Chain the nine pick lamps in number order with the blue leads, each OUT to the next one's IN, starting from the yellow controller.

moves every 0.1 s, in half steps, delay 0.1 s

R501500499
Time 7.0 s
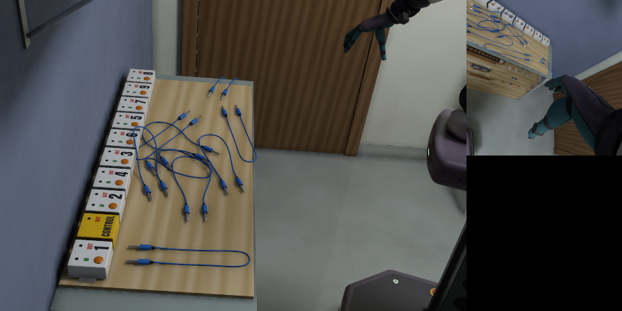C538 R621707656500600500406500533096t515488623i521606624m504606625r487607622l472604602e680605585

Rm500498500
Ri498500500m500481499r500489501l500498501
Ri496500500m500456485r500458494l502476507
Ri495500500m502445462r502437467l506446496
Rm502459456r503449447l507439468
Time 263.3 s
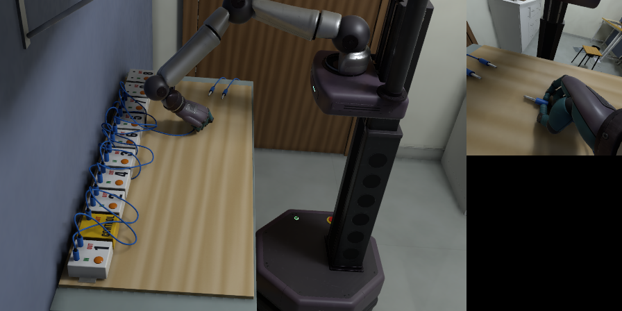C538 R494775644507590543599500483002t518534606i518557608m507544563r490541557l479541552e520681667

R484440523485514505500
R470428540473526508500r499502499
R459428557461536512500
R451436569454544517500
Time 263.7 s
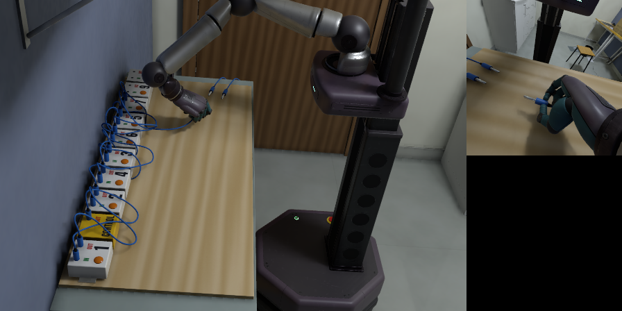C538 R491766647508593536597501476002t517534606i518557608m507545563r490542556l478542551e523676674

R448444575451548519500
R446450573452548524500
R446456573454548528500
R448460572457548531500
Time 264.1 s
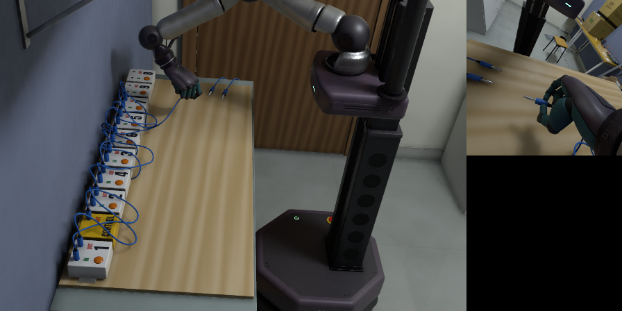C538 R483757657504600508588500452002t517534606i518557608m507545563r490543556l478542551e530673692

R451462572457548533500
R449464570460548536500e575518592
R449466570461550540500
R449466568466550542500
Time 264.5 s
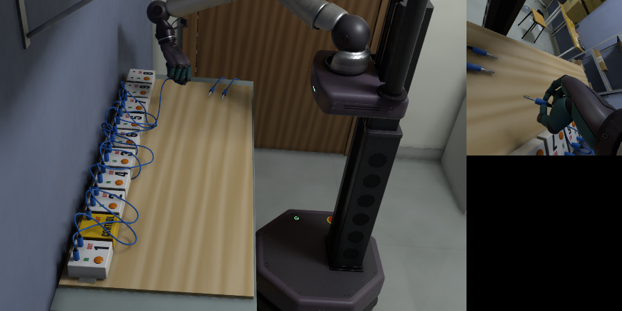C538 R473751668484598485571500429002t517534606i518557608m507545563r490543556l478542551e541674708

R449468565468550545500
R445468561474548547500
R443470559476548549500
R439474555478548551500
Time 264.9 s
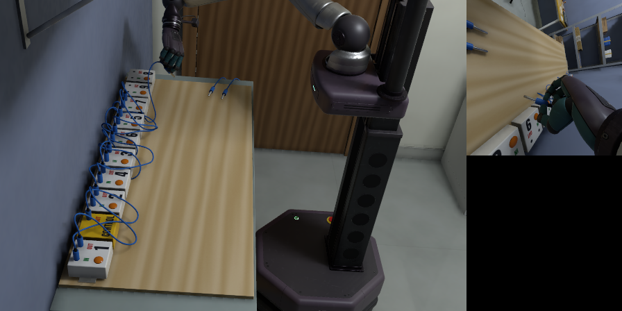C538 R464746678459588476551500414002t517534606i518557608m507545563r490543556l478542551e554677720

R433476550483550553500
R422484541487550554500
R406494532491548553500
R403514520494542547500
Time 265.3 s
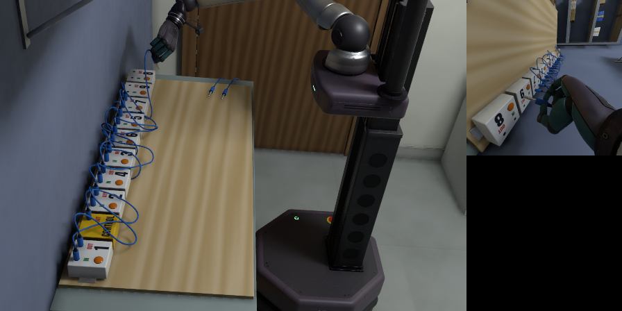C538 R450741688427566484521500402002t517534606i518557608m507545563r490543556l478542551e565685728

R408536509497534538500
R432550501499524527500
R460548498500514517500
R483534495t501507497i501492497
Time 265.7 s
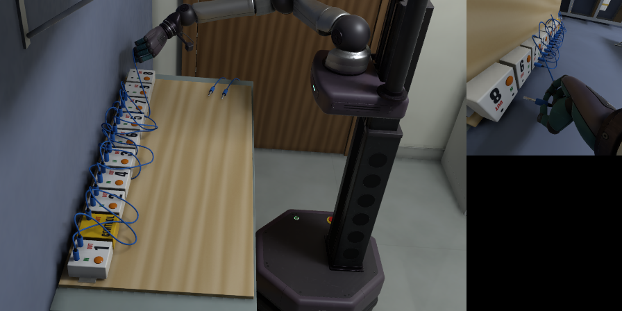C538 R434744692412547500500499400002t517534606i518557608m507545563r490543556l478542551e563698727

R496518496
hold
R503502497
hold
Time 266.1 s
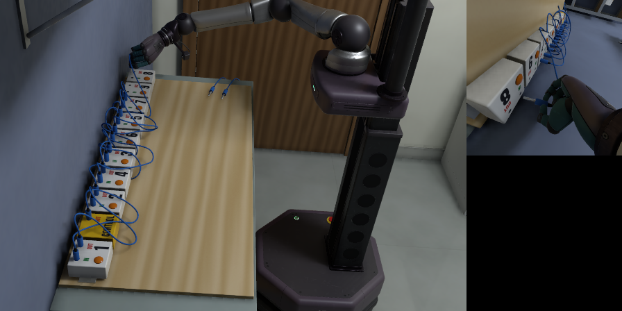C538 R431748692410544502497500400002t517534606i518557609m507545563r490543556l478542551e563704726

hold
hold
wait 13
R503502497494502500500
R501504496487502499500
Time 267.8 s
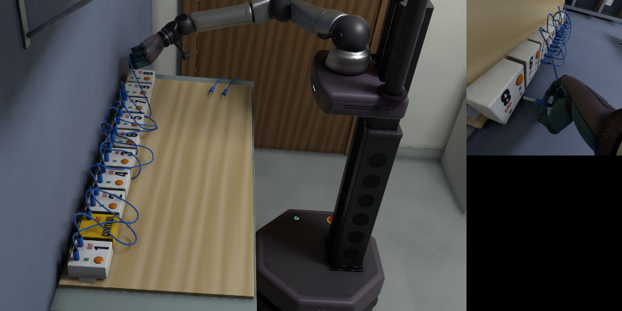C538 R431749691410544502497500400002t517534606i518557609m507545563r490543556l478542551e563704726

R501508496
R501508496
R503510497
R501512499
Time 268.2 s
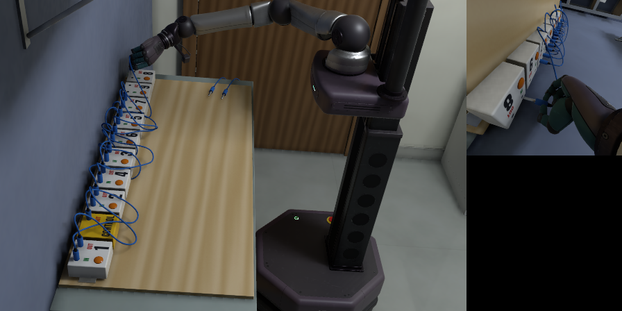C538 R431750691410545501496494400002t517534606i518557609m507545563r490543556l478542551e563706725

hold
hold
hold
hold
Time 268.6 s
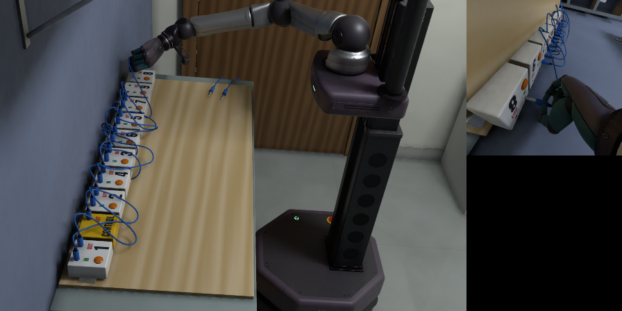C538 R431752691410545501496494400002t517534606i518557609m507545563r490543556l478542551e563708725

R503500497t501511495i502489494m500500501r500500501
R503504497t503519489i504482488m500500502r500499502l501500501
R503512497t504527482i506476480m500500501r500499501
R501518499t504527481
R501522499499500501500i506475479m500500499r500501499l500500499
